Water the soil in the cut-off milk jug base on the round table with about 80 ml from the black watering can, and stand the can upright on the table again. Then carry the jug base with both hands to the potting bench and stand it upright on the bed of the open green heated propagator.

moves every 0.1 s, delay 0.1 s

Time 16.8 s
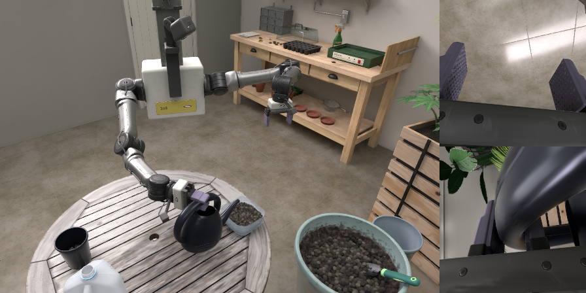C533 R488672432592505462496600501022e402673519 L564661548500600500402500481094e590627624

R508493505494500508500
R510491506493500509500
R510491508493500508500
R509491508494500506500
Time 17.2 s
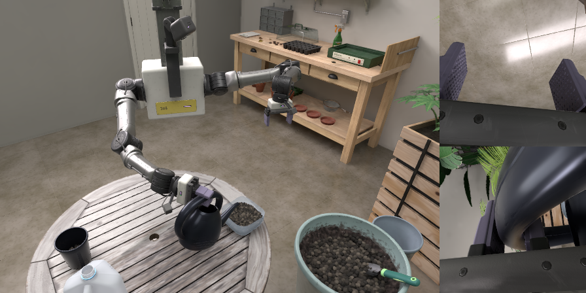C533 R492669435591512461483598492022e400670518 L564661548500600500402500481094e590627624

R506494505496500505500
R504495503497500503500
hold
R500499500499499501500
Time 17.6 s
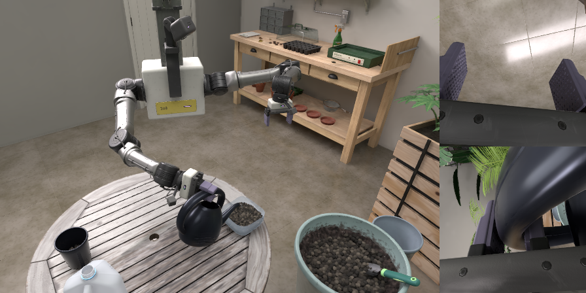C533 R494667437590515460478597487022e399668517 L564661548500600500402500481094e590627624

R500499499
hold
hold
hold
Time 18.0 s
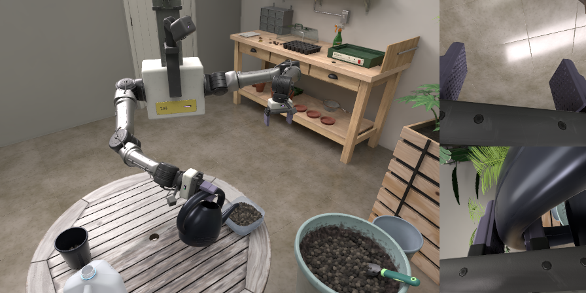C533 R494667437591515460478597486022e399668517 L564661548500600500402500481094e590627624

hold
hold
hold
hold
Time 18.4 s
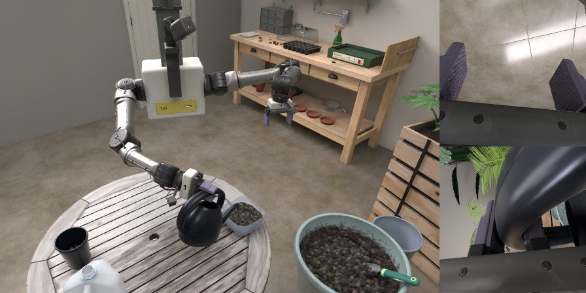C533 R494668437591515460478597487022e399668517 L564661548500600500402500481094e590627624

hold
hold
hold
hold
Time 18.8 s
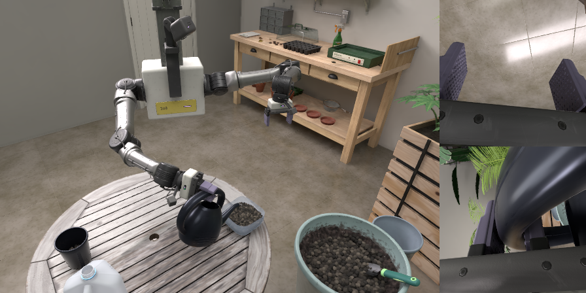C533 R494668437591515460478597487022e399668517 L564661548500600500402500481094e590627624

hold
hold
hold
hold
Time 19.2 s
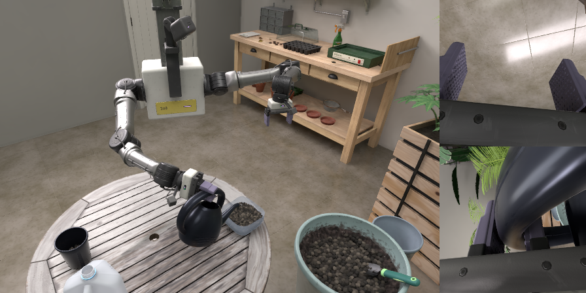C533 R494668437591515460478597486022e399668517 L564661548500600500402500481094e590627624

hold
hold
hold
hold
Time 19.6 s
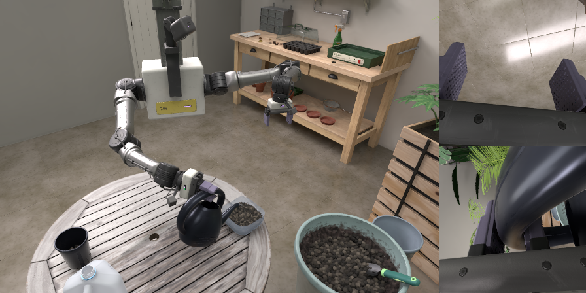C533 R494667437591515460478597486022e399668517 L564661548500600500402500481094e590627624

hold
hold
hold
hold
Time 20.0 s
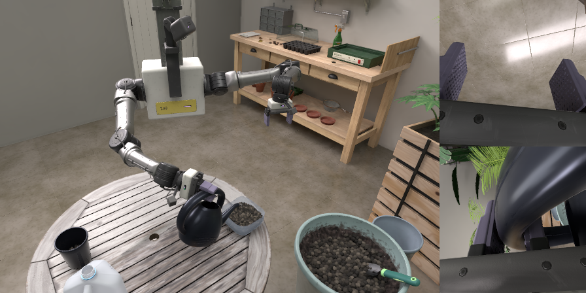C533 R494667437591515460478597486022e399668517 L564661548500600500402500481094e590627624

hold
hold
hold
hold
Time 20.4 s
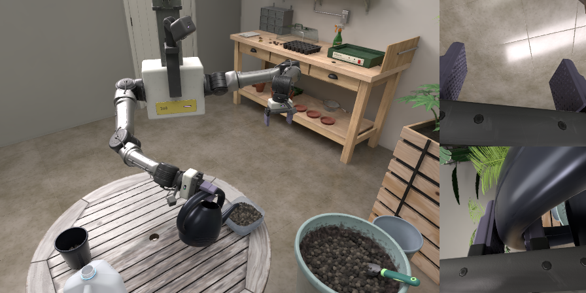C533 R494667437591515460478597486022e399668517 L564661548500600500402500481094e590627624

hold
hold
hold
R496502495503501497500
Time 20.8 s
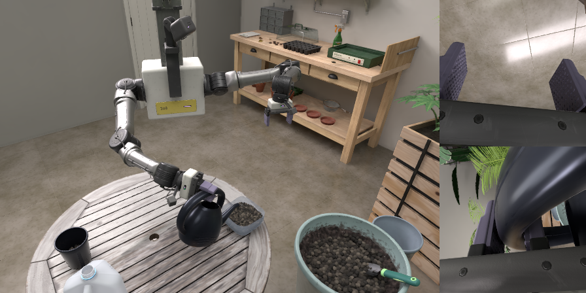C533 R494667437591515460478597486022e399668517 L564661548500600500402500481094e590627624

R491505491506501494500
R487509487509500490500
R485510486511499488500
R482508492512497488500
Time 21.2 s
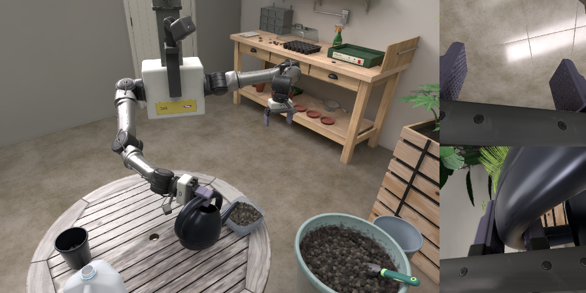C533 R490671433592509462489599497022e401670518 L564661548500600500402500481094e590627624

R479502500511494489500
R470500510510490491500
R463501520508487493500
R458503528506486495500e452524505
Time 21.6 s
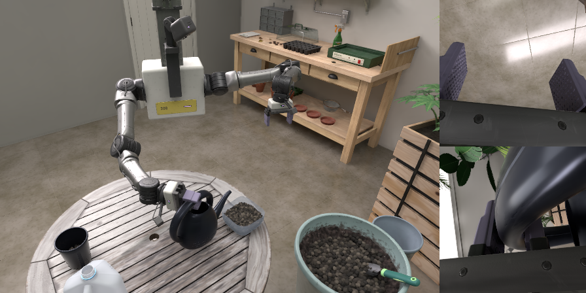C533 R479672435596500473504599514022e397676519 L564660548500600500402500481094e590627624

R457505532504487496500e450524508
R457507534503487497500e451522511
R457509534502487498500e455520513
R458510533501487499500e459516514
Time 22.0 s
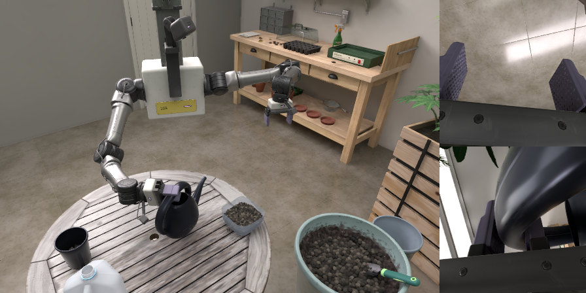C533 R461675449600497492505598521022e376686522 L564661548500600500402500481094e590627624

R459512532500487499500e464514515
R463515528500488499500e471513515
R469517524500490500500e477511513
R477518517500494500500e483510511
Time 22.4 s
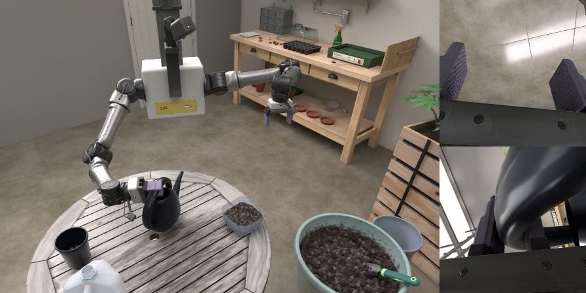C533 R444682462600496509502597523022e361692528 L564661548500600500402500481094e590627624

R485517511e488509510
R492514505e494507507
R497511502501499499526e499504503
hold
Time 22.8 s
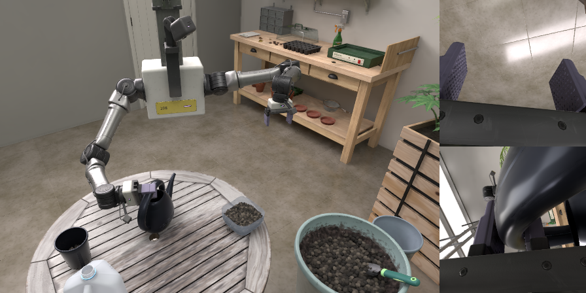C533 R438688466599496513501598522022e355696533 L564661548500600500402500481094e590627624

R501502500
hold
hold
hold
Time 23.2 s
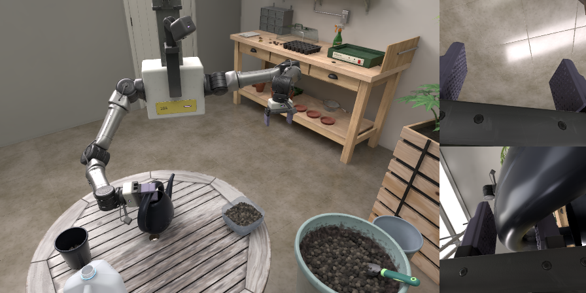C533 R438689466599495513502597523046e355696533 L564661548500600500402500481094e590627624

hold
hold
R492501499
R483501498
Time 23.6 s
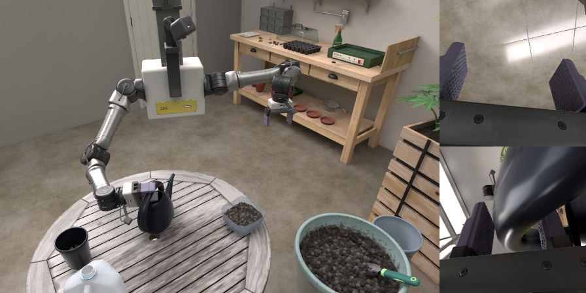C533 R438689466599495513502597523048e355696533 L564661548500600500402500481094e590627624

R470500496
R462496495
R466480495
R476462496
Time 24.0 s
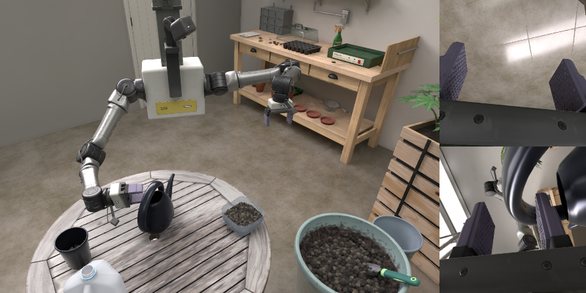C533 R425688464599495513501597523048e350695534 L564661548500600500402500481094e590627624

R486450497e484478494
R492449499e487477493
R496450500e492479492
R498454500e496481492
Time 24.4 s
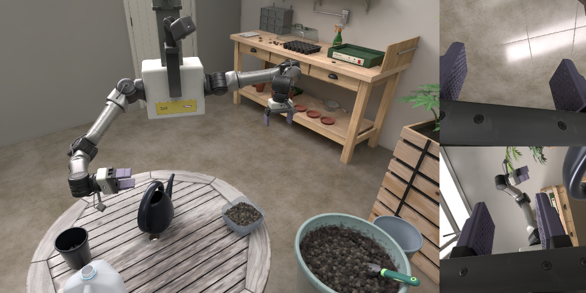C533 R419668464599496513501597523048e344687532 L564660548500600500402500481094e590627624

R500465500e497485494
R500476500
R500489500
hold
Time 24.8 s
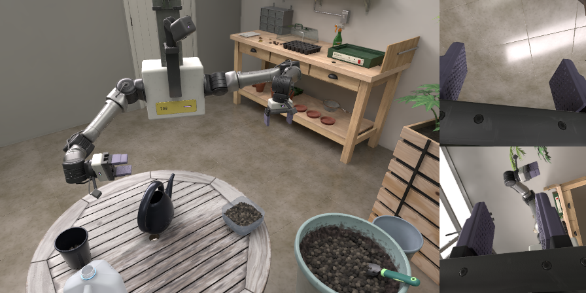C533 R419654463599495513501597523048e342680529 L564661548500600500402500481094e590627624

hold
B499501500
B496508504
B490521510
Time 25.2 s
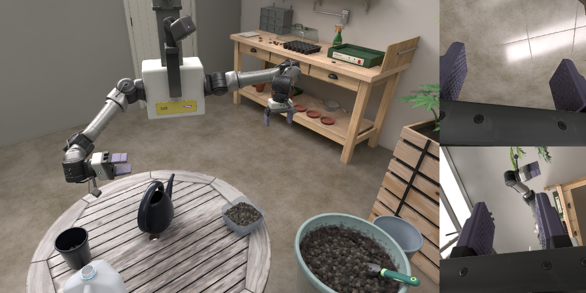C533 R419654464599495513501597523048e342680529 L564660548500600500402500481094e590627624

B484535517
B480545521
B478550523
B480549523
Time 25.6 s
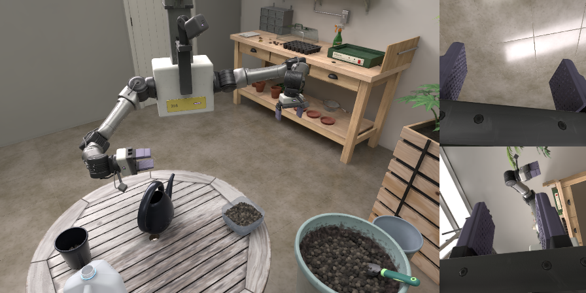C533 R442654473598495518500597523048e358680534 L583660565500600500403500476094e602627639

B484542519
B489529513
B495513506
hold
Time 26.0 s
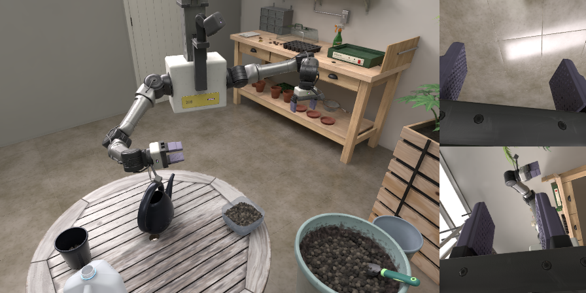C533 R465654484597495523500597523048e380680540 L601660582500600500404500471094e617627659

hold
hold
hold
hold
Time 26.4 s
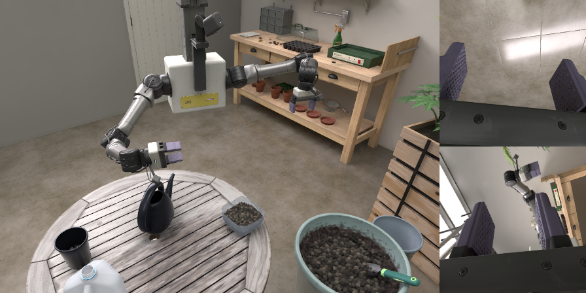C533 R463654482597495523499597523048e380680540 L599661581500600500404500471094e617627660

R500500500
hold
hold
hold
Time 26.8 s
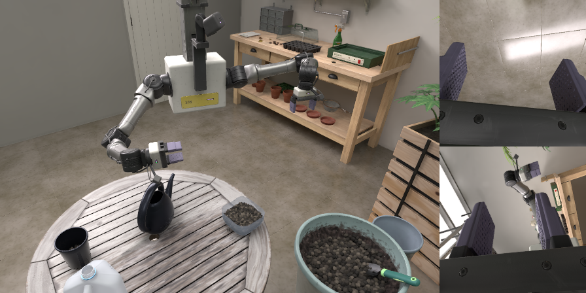C533 R463654482597495523499597523048e381680540 L599661581500600500404500471094e617627660

R503501499 L495500494
R506501498498500502500 L489501486499499500500
R511503496494500505500 L482502476498498499500
R514506495490499509500 L477504469496497498500
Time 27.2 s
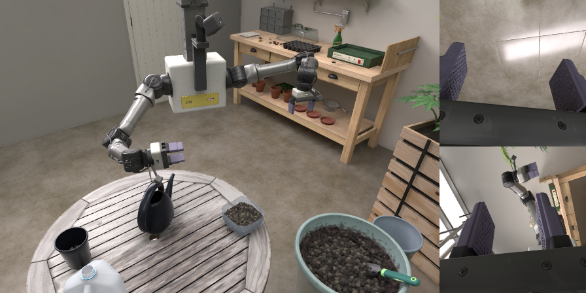C533 R465655482597498523497598521048e382680540 L596661577500600499405500470094e617625657

R515510494488499511500 L475507466495496498500
R514511493487499512500 L474509465495496498500e492482467
R515514493487499513500 L473510464495496498500
R516515493487499513500 L472511462494495497500
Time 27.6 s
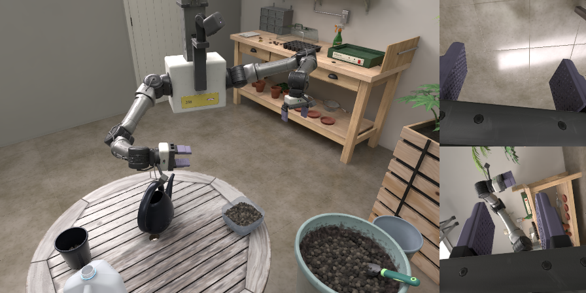C533 R472659479596518524481598503048e386674536 L585664563504600493406501465094e614618644

R516517492486499513500 L472514461494495497500
R515518492486499513486 L471515462494496498460
R515519492486499513500 L471516461494496498460e482492458
R515520492486500513500 L471517460494496498460e479493457
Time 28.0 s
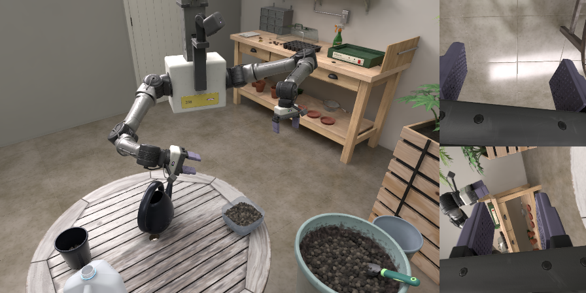C533 R478666476589540519463591483048e392670533 L573670546508599485409501458094e609614627

R516520492486500512500 L471518461494495497500
R515522491487499512500 L471518461494495497500
R515522492487499513500 L471519461494496498500
R515522492486499513500 L472519462494496498500
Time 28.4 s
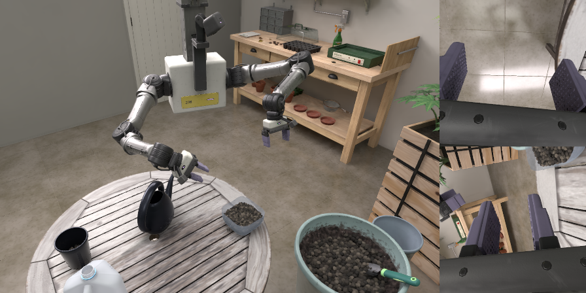C533 R485676472580559510447578465034e398666531 L560678530513597478412501452090e599612608

R515522492486499513500e513492497 L473519463494495497460e471505462
R513523492487500513500 L474520464494495497460e469506464
R513522493486499512500 L475520465494496497467e470509467
R513521493486499512500 L476520467494496498500e470512469
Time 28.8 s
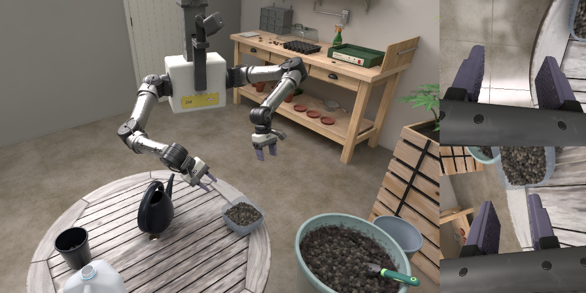C533 R491685469567574498435557451034e405664529 L549687514519594472416500446054e587615591

R512521494487499513500 L478519469494495498500
R512521495487499513500 L479519471495495497500
R511519496486499513500 L481517473495496497500
R510518496486500512500 L482517475494496497500
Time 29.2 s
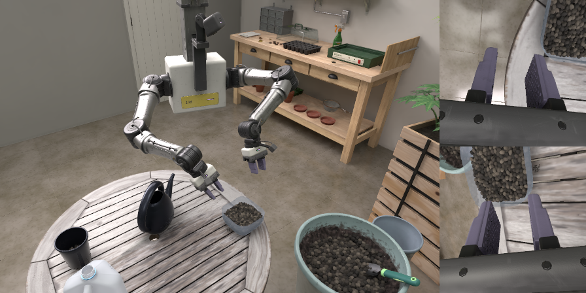C533 R497694466552584483427533440034e411662529 L539695501524591467420499441034e574621579

R509518497486500512500 L484516478494495497500
R509517499487499512500 L485516481495496497500
R508516501491499509500 L488516484496497498500
R508514502495500505500 L490514488497498499500
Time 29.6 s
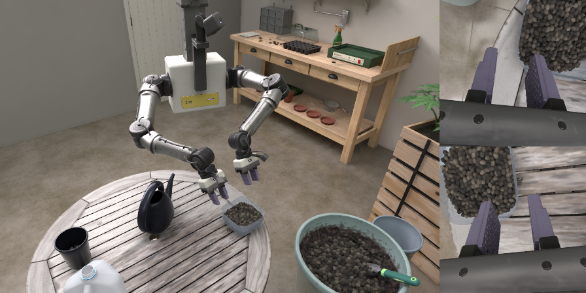C533 R500702465537586466424508435034e416662529 L532702492530587461423498436034e563628571

R505509502498500502500 L494508493
hold
R500501500
hold
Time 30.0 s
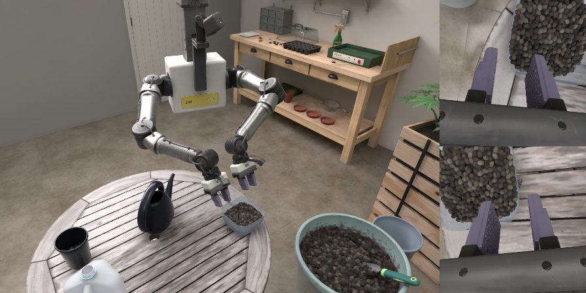C533 R502705466535587464424503435034e419663529 L529705489531586460424497435034e558631569

hold
hold
R506502492 L506503492e496502498
R512507485 L513507484
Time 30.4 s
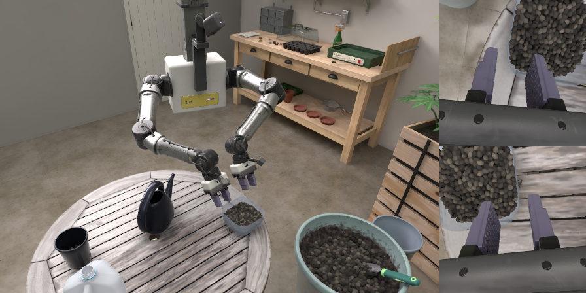C533 R502705466535587464424504435034e419663529 L530705489530586460424497435034e559631569

R516517481500501500500 L517517480500501500500
R515527482 L516527482
R510532489 L509533489
R504530495499500500466 L504531495500500500466
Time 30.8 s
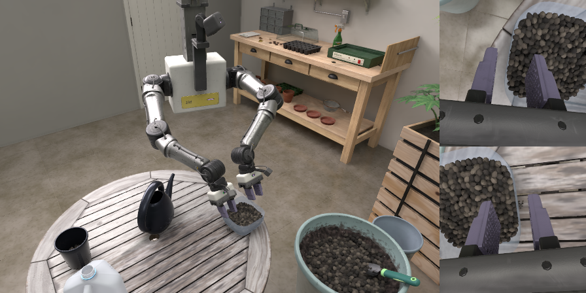C533 R509714458535587464424504436034e433665532 L536714481530587460424497435034e556639567

R500523498 L500523498
R500514499 L499514499
R500507500 L500506500
L501502500
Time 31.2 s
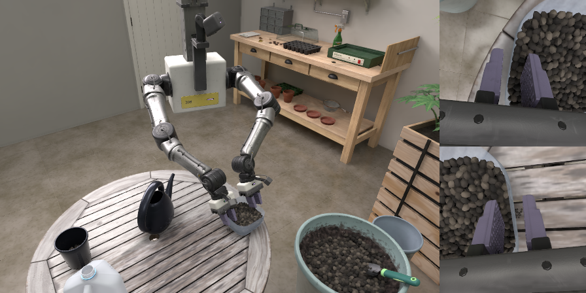C533 R509722457535586464424503436020e439670534 L536722480530587460424497435019e554647566

R500500500
hold
hold
hold
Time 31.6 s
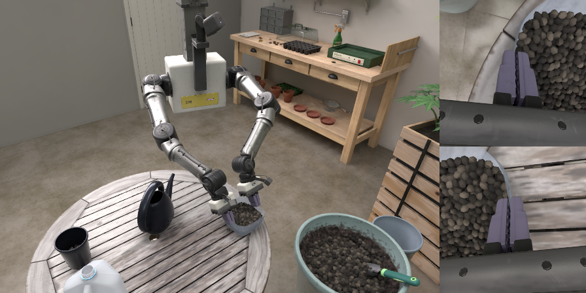C533 R509723457534586463423503436002e439670534 L537722481530587460424497436002e554647566

hold
hold
R500494501501500500507 L500495500500500500507e499494499
R500488502 L500488501e502489500
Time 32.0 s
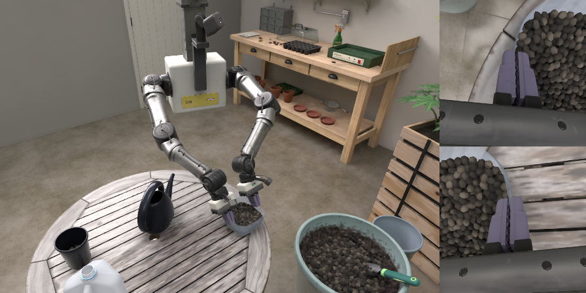C533 R509723457534586463423503436002e439670534 L537722481530587460424497436001e554647566

R499478503 L499478502
R498469507e478485491 L498471505499501500500
R495462513501502499500e468484489 L497464509499503500500e514469506
R492458520501504499500e465482489 L496460514500505500500e516464510
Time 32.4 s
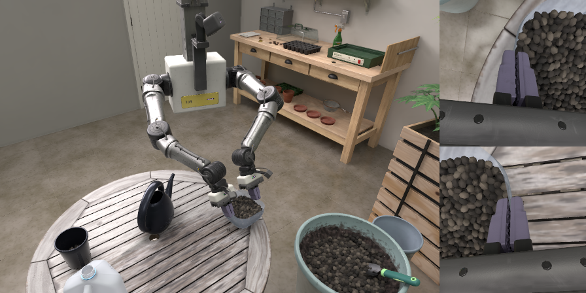C533 R508713460533587462422502437002e434666532 L536713483529587459423496436002e557641567

R490458526502506499500e466480491 L495459517500507500500
R489459529502507499500 L495460519500509500500
R489461530501507498500 L495462520500509499500
R489462531501507498500 L494463521500508499507
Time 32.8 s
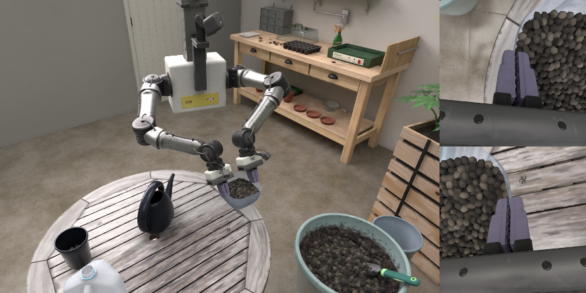C533 R503695471529587459416503446002e420658528 L534695491525587457416496446002e564626572

R488462532501507499500 L493463522500508500500
R488462532501507499500 L493464522500508500500e513472518
R489463532501507499500 L493464522500508500500e512473519
R489463533501507499500 L493464522500508500500e512476519
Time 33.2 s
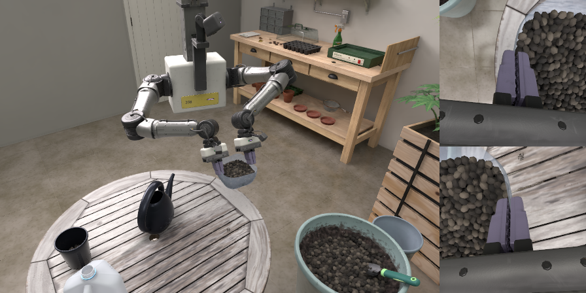C533 R498680484524587456410503457002e410651527 L531680500519586454410497456002e571614580

R489463533501507499500 L492464523500508500500e511478519
R490463532501507499500 L493465522500508500500e510479519
R491465529501505499500 L493466521500507500500e508481518
R492467525501503499500 L493468519500505500500e506482516
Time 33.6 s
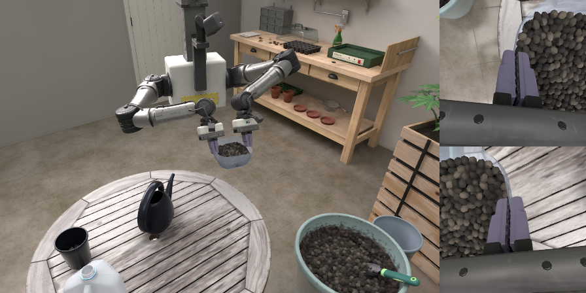C533 R493664498518587453405502468002e406643528 L528664510513586452406496467002e576604588

R494475518501502499500 L494476514
R496483511 L496484509
R499491505 L499492504
R501496502
